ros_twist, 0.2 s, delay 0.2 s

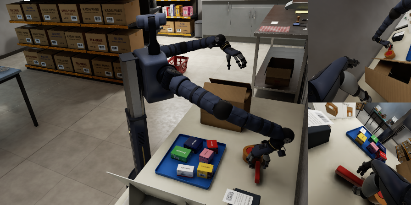R 362 -618 817, 3 -3 -100, -79 61 -4, 40, tips 15 19 124, 23 74 125, 6 75 125, -10 40 66, -21 39 59. L 558 -73 1118, 6 -37 -93, -18 91 -37, 96, tips 15 12 123, 21 -106 124, 5 -106 125, -13 -107 122, -28 -103 103. Base. Camera -355 -1410 1786, 22 84 -49, 95 -30 -9

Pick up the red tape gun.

right_twist: {linear: {x: 0.001, y: -0.001, z: -0.010}, angular: {x: 0.00, y: 0.00, z: 0.00}}
right_gripper: {position: 0.040}
right_thumb: {thumb_x: 0.000, thumb_y: 0.000, thumb_z: 0.000}
right_index: {index_x: 0.000, index_y: 0.000, index_z: 0.000}
right_middle: {middle_x: 0.000, middle_y: 0.000, middle_z: 0.000}
right_ring: {ring_x: 0.000, ring_y: 0.000, ring_z: 0.000}
right_little: {little_x: 0.000, little_y: 0.000, little_z: 0.000}
left_twist: {linear: {x: 0.000, y: 0.000, z: 0.000}, angular: {x: 0.00, y: 0.00, z: 0.00}}
left_gripper: {position: 0.096}
left_thumb: {thumb_x: 0.000, thumb_y: 0.000, thumb_z: 0.000}
left_index: {index_x: 0.000, index_y: 0.000, index_z: 0.000}
left_middle: {middle_x: 0.000, middle_y: 0.000, middle_z: 0.000}
left_ring: {ring_x: 0.000, ring_y: 0.000, ring_z: 0.000}
left_little: {little_x: 0.000, little_y: 0.000, little_z: 0.000}
cmd_vel: {linear: {x: 0.000, y: 0.000}, angular: {z: 0.00}}
